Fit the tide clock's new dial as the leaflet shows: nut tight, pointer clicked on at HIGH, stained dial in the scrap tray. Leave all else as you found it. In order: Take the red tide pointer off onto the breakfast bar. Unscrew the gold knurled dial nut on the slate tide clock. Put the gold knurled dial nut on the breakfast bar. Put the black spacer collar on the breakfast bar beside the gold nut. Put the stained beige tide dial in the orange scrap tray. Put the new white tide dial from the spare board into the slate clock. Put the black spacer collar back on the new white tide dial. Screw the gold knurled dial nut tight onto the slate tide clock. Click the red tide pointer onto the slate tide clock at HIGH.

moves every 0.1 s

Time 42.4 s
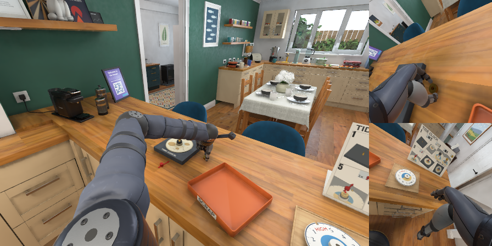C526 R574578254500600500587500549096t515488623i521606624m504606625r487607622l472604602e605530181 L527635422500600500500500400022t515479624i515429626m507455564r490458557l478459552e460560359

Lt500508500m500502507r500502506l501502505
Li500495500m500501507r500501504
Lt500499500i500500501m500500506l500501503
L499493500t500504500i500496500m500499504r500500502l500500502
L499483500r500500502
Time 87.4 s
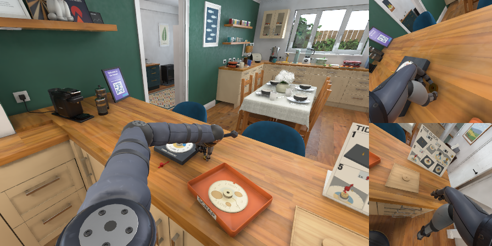C526 R574579254500600500587500549096t515488623i521606624m504606625r487607622l472604602e605530181 L526636421499600500523500403011t515472624i516437625m507456572r490460564l479461557e462568359

L499488500m500500497r500500497
L497478501i502513496m500500497r500500497l500500498
L488471507m500500497r500500497l500500498
L478468514
L469470519m500500497r500499497l500499498
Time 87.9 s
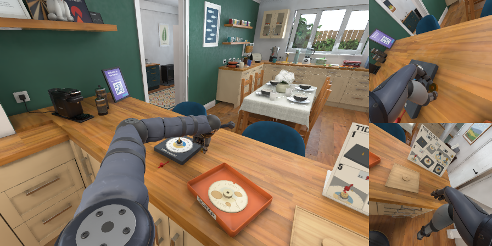C526 R573579254500600500587500549096t515488623i521606624m504606625r487607622l472604602e605530181 L521624425499600500523500403011t515472624i516437626m507456567r490460560l479460554e457566359

L465474521
L462480523m500500497l500499498
L461485524r499499499
L462491523
L464496522m500499499r500499499l500499499
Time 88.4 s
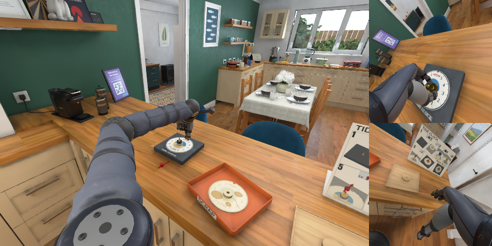C526 R574579254500600500587500549096t515488623i521606624m504606625r487607622l472604602e605530181 L501614438500600500523500403011t515472624i516437626m507456564r490459557l478459551e448564356

L472500517
L482500511
L491499505r500499499
hold
hold
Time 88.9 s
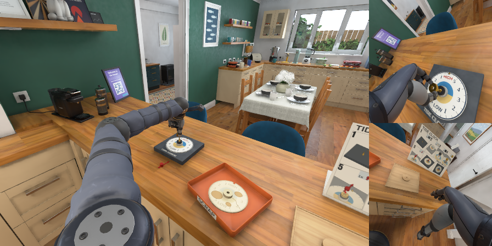C526 R574579254500600500587500549096t515488623i521606624m504606625r487607622l472604602e605530181 L492614443500600500523500403011t515472624i516437626m507455563r490458556l478458551e446564355

hold
hold
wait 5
L501499500
hold
hold
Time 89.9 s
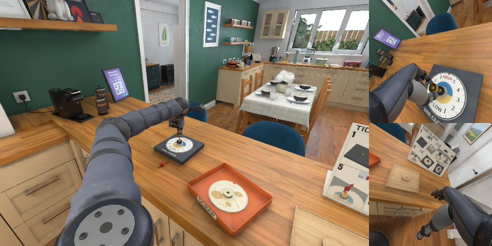C526 R574579254500600500587500549096t515488623i521606624m504606625r487607622l472604602e605530181 L492614443499600500523500403011t515472624i516437626m507455563r490457556l478458551e447564355

L500500499
L500501499
L499505499499500499500
L500510499
L500513499
L500513499
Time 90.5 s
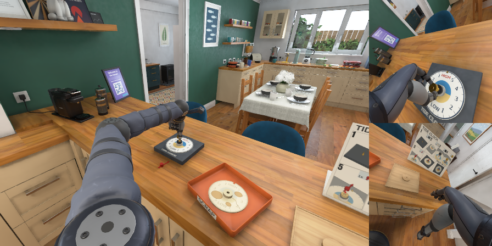C526 R574579254500600500587500549096t515488623i521606624m504606625r487607622l472604602e605530181 L492618443500600499523499403011t515472624i516437626m507455563r490457556l478458551e447564355

L500510500
L500508500
L500505499
hold
Lt502488497i501512496
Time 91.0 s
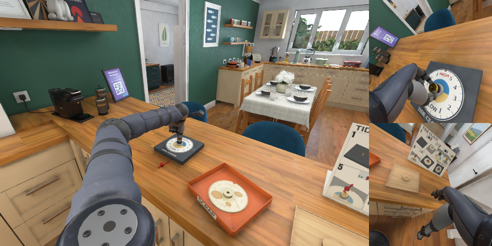C526 R574579254500600500587500549096t515488623i521606624m504606625r487607622l472604602e605530181 L492621443501600500523499403011t515472624i516437625m507455563r490457556l478458551e447565356

hold
L500501500500503500500
L500501500500518500500
L500502499500534500500
L500502499500539500500
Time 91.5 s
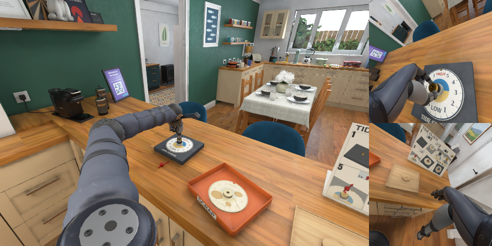C526 R574579254500600500587500549096t515488623i521606624m504606625r487607622l472604602e606530181 L492621443500600500489500401010t517471624i515436625m507455563r490457556l478458551e443564354

L500502499499538500500
L500502500499537500500
L500502500500536499500t499490497
L500501499500532499500
L500501500500519500500
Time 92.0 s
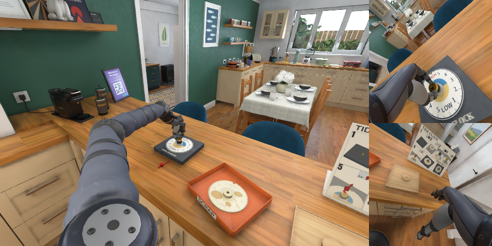C526 R574579254500600500587500549096t515488623i521606624m504606625r487607622l472604602e605530181 L492621443500600500433500426010t517471624i515436625m507455563r490457556l478458551e443564354

L500501500500507500500
L500501499
hold
Lt499492498i501509497
L499501499t500498500i501503500
L498501497t500501500i500499500
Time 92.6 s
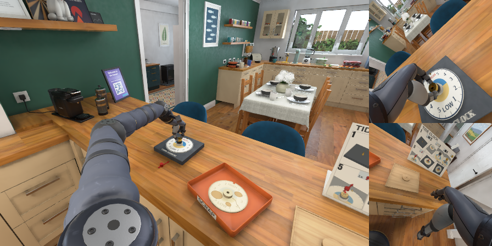C526 R574579254500600500587500549096t515488623i521606624m504606625r487607622l472604602e605530181 L492621443500600500431500428012t517472624i515435626m507455563r490457556l478458551e444565354

L495501493t500503500i500498500
L493501489t500504500i500498499
L497500483500498500500t500505500i501499499m500500501r500500501
L502500478500497500500t499509500i501496499m500501505r500503503l500501501
L498500478499497500500i502499499m499500506r500502506l501502505
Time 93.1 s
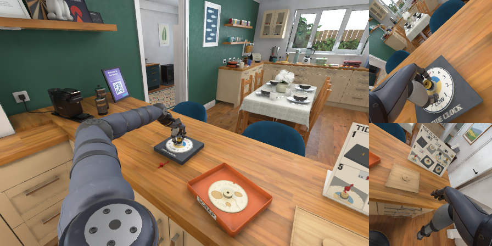C526 R574579254500600500587500549096t515488623i521606624m504606625r487607622l472604602e605530181 L492622435500600500433500426026t516480624i515423625m507456566r490459558l478459551e436563350

L490499484499497500500m499500506r500501504l500501504
L484499495500497500500t499502500m500500506r500500506l501501506
L482500506500497500500i499500500r500499504
L482501514500497500500l501501503
L484501520500496500500i498496501m500500501r500500502l500500502
